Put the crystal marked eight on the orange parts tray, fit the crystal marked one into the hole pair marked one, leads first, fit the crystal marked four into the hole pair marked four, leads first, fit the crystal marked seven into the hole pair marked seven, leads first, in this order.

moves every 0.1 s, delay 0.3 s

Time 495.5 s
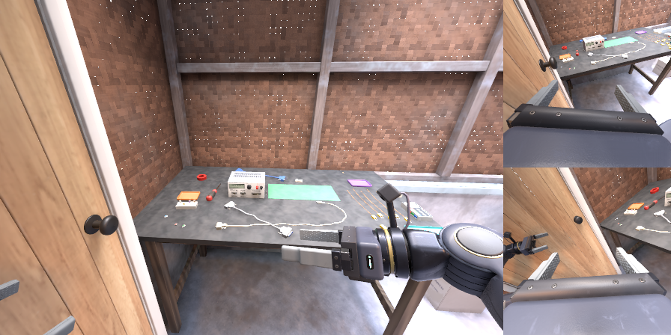C523 R519566316411526538546541579110e579560217 L422574294524533591593520468110e438568170

hold
B501499502
B502496509
B504492518
R501500501 B507488527
B510484535
B512481543
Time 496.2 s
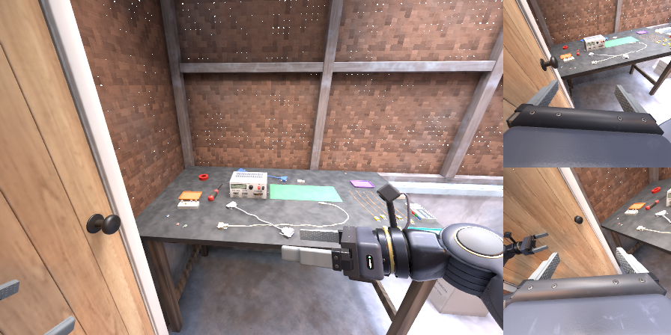C523 R519566316411526537545541579110e580561217 L422574294524533591593520469110e439568170

B514478552
B516474559
B517472563
B520469570
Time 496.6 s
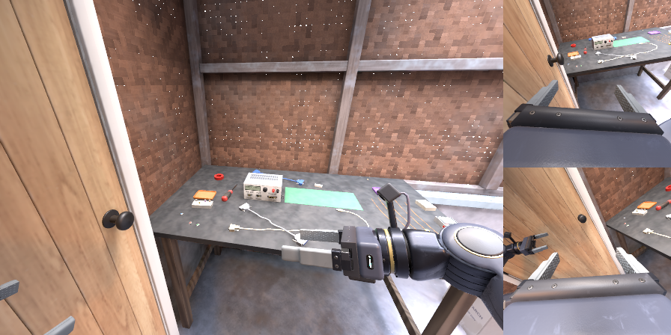C523 R519566318410526536544541580110e580561218 L422574293522533592594520471110e439568170

B521469573
B522467579
B522466579
B523464582
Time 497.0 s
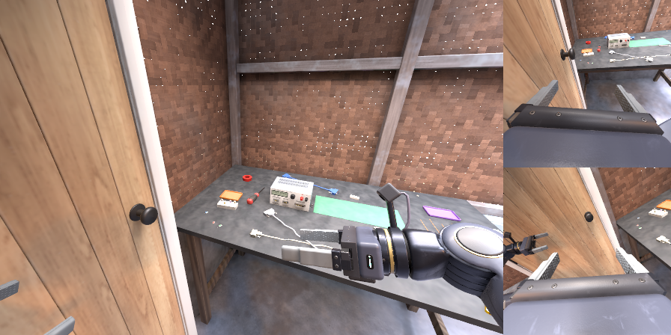C523 R517566321410526534542541581110e580561221 L421575295520533592594520472110e439569172

B523464582
B524465583
B523466580
B522467577
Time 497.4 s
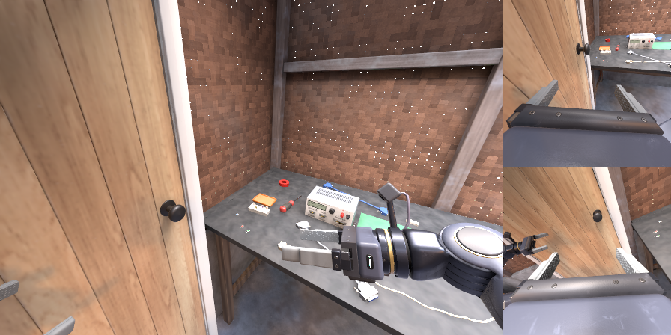C523 R518570324410526535543541580110e579565222 L422579298521533592594520471110e438573175

B520468573
B519470569
B518473563
B516475558
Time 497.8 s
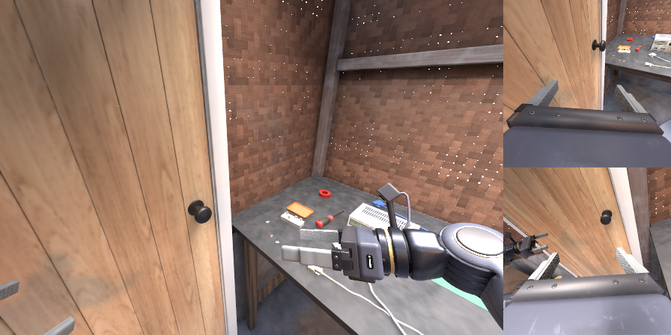C524 R516567316410526536544541580110e577562215 L420575291522533592594520471110e436569168

L499500501 B514478551
B511481543
B509484535
B507488527
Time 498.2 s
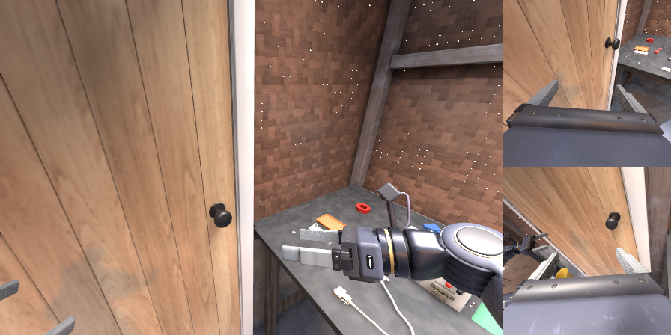C524 R518566322410526536544542580110e579561222 L422575298522533592593520470110e438569174

B505492518
B502496509
hold
hold
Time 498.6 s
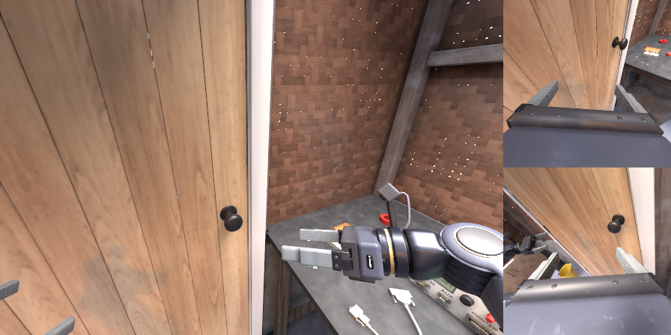C523 R519569315412526539546542578110e578564214 L422578294525533591592520467110e436572170

hold
hold
hold
R500499504500501501500
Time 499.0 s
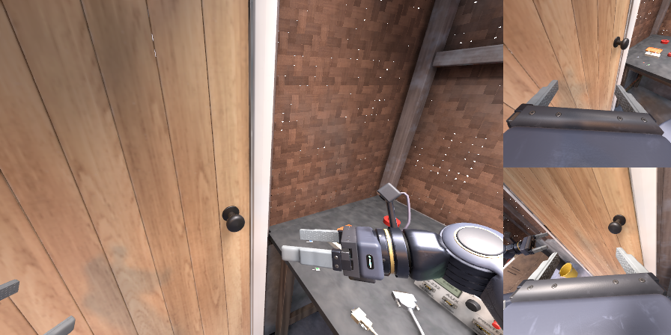C523 R520569315412526539547541578110e578564215 L422578294526533591592520467110e437572170

R500496511501503502500
R500494520502505504500
R501492529503508505500
R504490538503511506500
R507491547502514507500
R512494555502517507500
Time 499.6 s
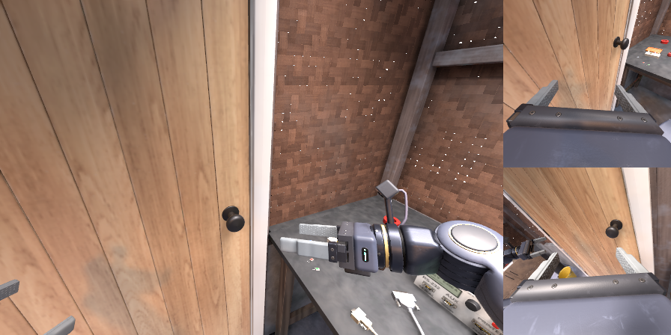C523 R519566322412523542548542577110e579561221 L422576296524533591593520468110e438570172

R517499561501521507500
R523505564500524506500
R530514566497527504500
R535524564494528501500
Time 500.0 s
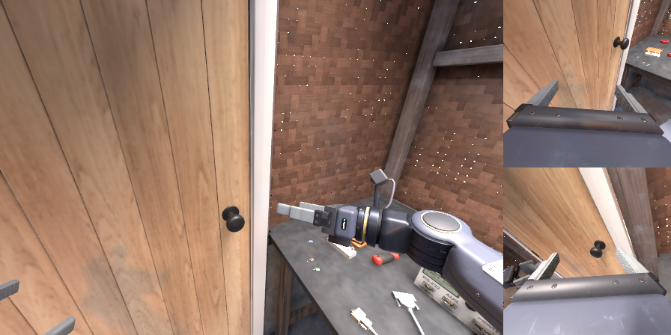C523 R522563342420513559558544568110e579556230 L422576296524533591593520468110e438570172

R541535561492530499500
R545546553489530497500
R547555543485530495500
R547561530482529493500
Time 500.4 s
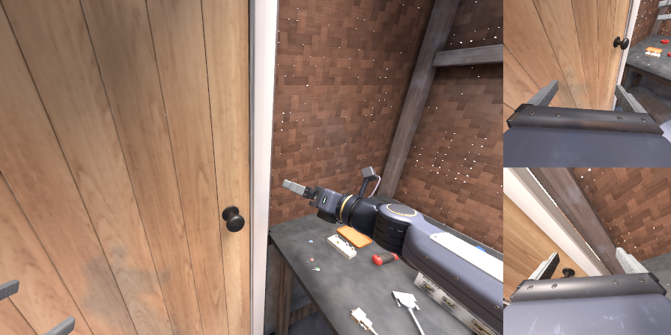C523 R534569370447512584576550541110e577550244 L422576296524533591593520468110e438570172

R544564518480527491500
R541564506478524490500
R537562496478521490500
R532557487478519491500
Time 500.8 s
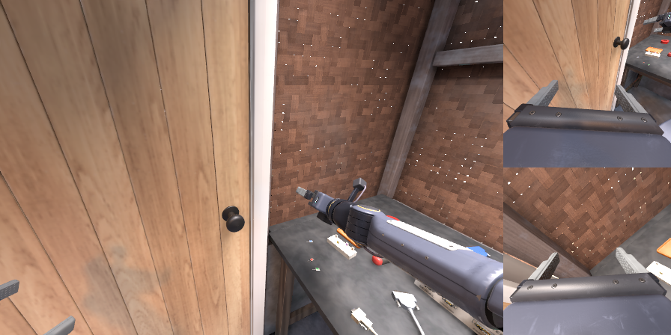C523 R554592389488533594588547494110e573547261 L422576296524533591593520468110e438570171

R526550482479516492500
R520542480480513493500
R515534481483510494500
R511524484487508495500
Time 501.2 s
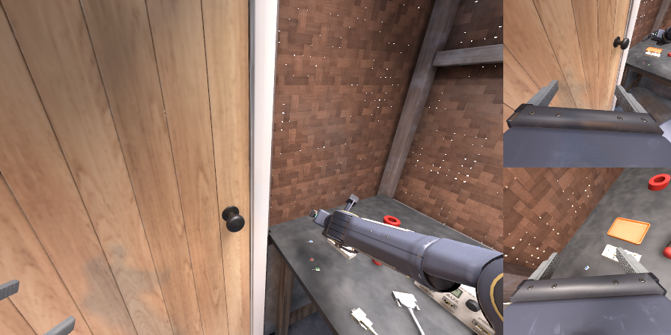C523 R570618389523560576585526454110e569546276 L422576296524533591593520468110e438570171

R508516487490506496500
R503508493
R501503497498501500500
hold
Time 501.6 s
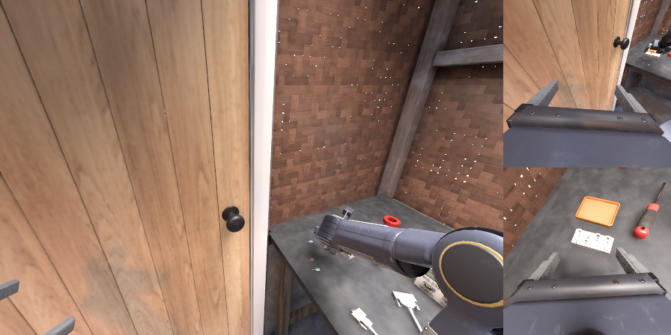C523 R577634381540574554577504436110e566548285 L422576296524533591593520468110e438570171

hold
hold
hold
R501499502500501500460
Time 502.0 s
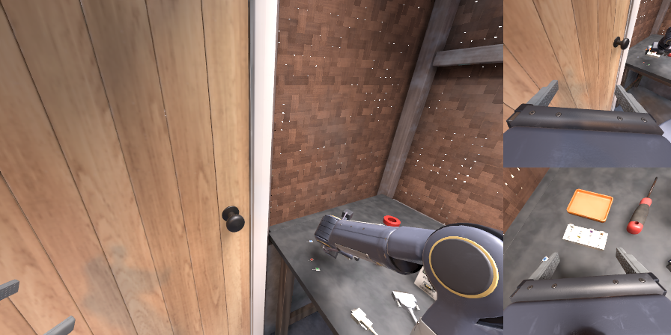C523 R578636379543576549575500434110e566548287 L422576296524533591593520468110e438570171

R502499507500503500460
R505499514501507500460
R508500519501510499460
R511499526500513499460
R513499530500516500460
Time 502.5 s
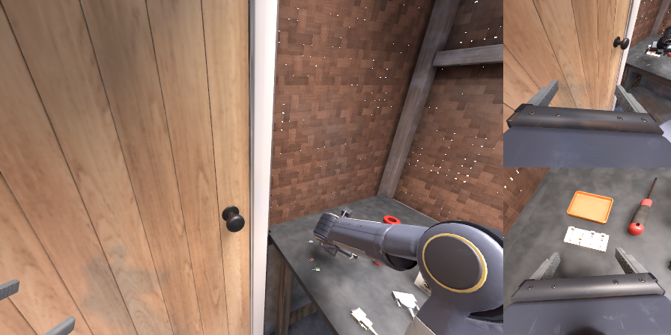C523 R578636382544576547573500432100e565549288 L422576296524533591593520468110e438570171

R511499528501514500460
R509499522501511499460
R507499515500508499462
R504499509500505499500
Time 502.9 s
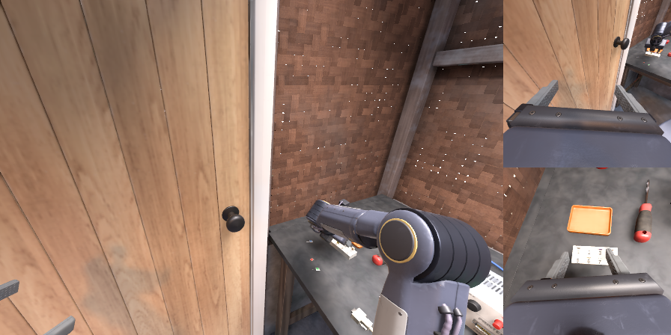C523 R583636393553576537557500418064e561553301 L422576296524533591593520468110e438570171

hold
R500499501
R500498500501500500500
R500499499
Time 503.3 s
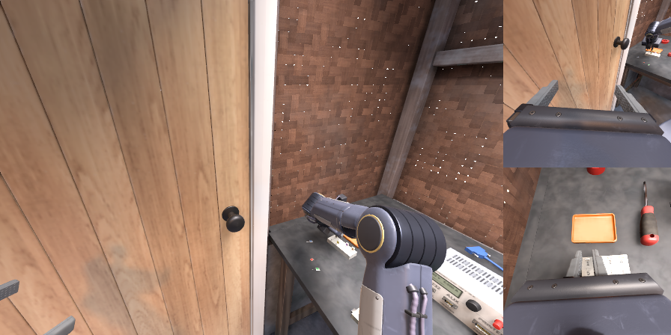C523 R586636399558575531548499412019e558558310 L422576296524533591593520468110e438570171

hold
hold
hold
hold
hold
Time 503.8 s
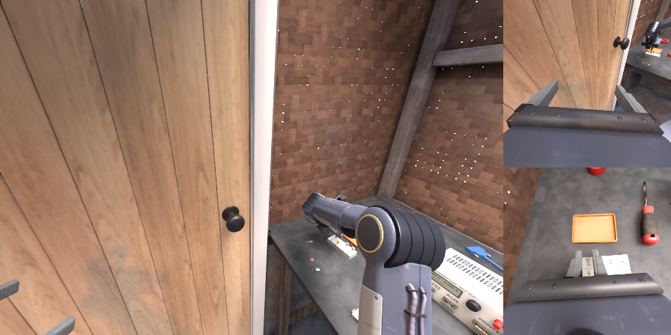C523 R586635399558575532548500412019e558558310 L422576296524533591593520468110e438570171

R500498499
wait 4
R501501499
R501502499
R500503499
R500504499
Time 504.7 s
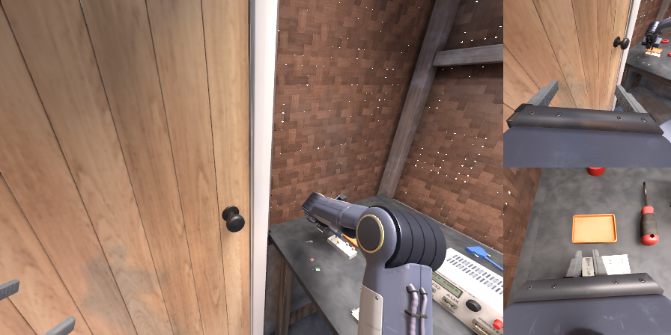C523 R586635399558575532548500412019e558558310 L422576296524533591593520468110e438570171

R500505499
R500504499
R500503499
R500502500
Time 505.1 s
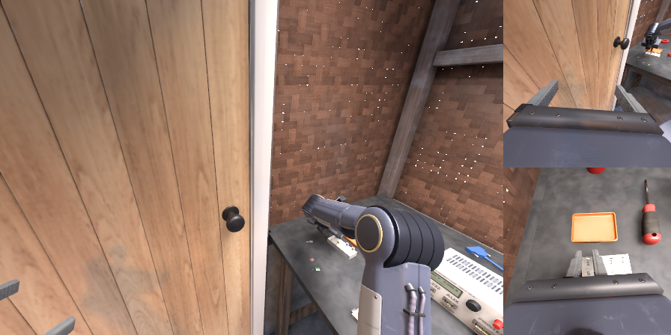C523 R586637399558575532548500412019e558558310 L422576296524533591593520468110e438570171

hold
hold
R500499499
hold
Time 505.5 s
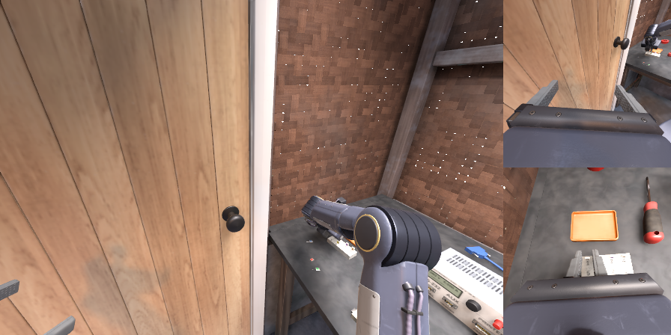C523 R586639399558575532548500412019e558559311 L422576296524533591593520468110e438570171

R500499499500501500481
hold
hold
hold
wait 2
